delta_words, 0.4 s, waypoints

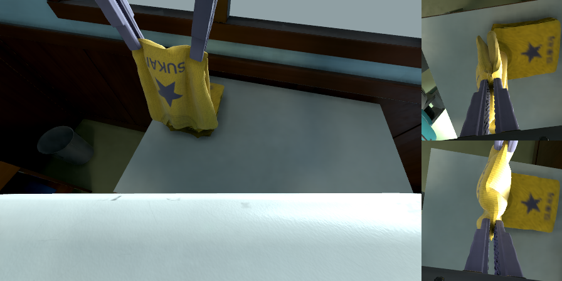R -23 171 295, -23 97 6, 24 0 97, 8. L -151 170 328, 22 97 -5, 24 0 97, 8. Base. Head 0 60. Camera 1256, 0 87 50, 100 0 0

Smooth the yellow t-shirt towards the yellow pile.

R left 7 away 2 tipnear 1 tipright 5 close 1 L right 7 near 2 tipaway 1 tipleft 5 open 1 B500500500
